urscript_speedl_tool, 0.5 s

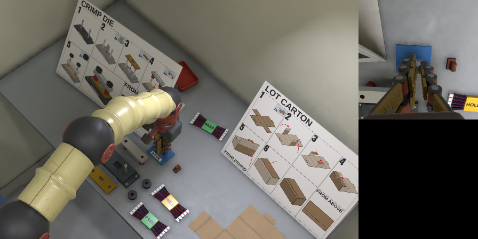R 46 1661 885, 0 100 0, 77 0 -64, 7. Base. Camera 2489, 5 86 51, 100 -6 0

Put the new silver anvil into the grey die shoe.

speedl(in_tool([-0.095, -0.066, -0.054, 0.00, -0.01, -1.17]), a=5)
rq_move(255)
set_base([0.000, 0.000, 0.000])
